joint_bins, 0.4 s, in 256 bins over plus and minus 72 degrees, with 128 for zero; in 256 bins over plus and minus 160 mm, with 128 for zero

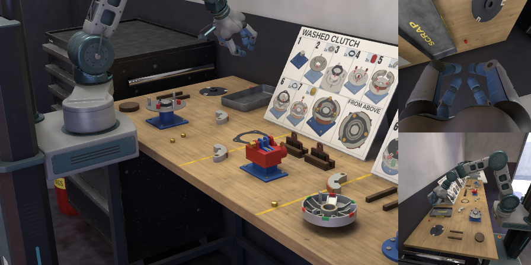R joints -61 67 20 99 -12 26 -31, 683 158 173, 59 13 -80, 65 51 56, 28, tips 0 -24 158, 23 0 157, 0 23 157, -23 0 157. Torso joints 588. Base. Camera -520 -1536 654, 48 80 -35, 85 -53 -5

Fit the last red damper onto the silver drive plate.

161 73 173 60 149 195 123 44 128 128 128 128 128 128 128 128 128 128 128 128 128 128 128 128
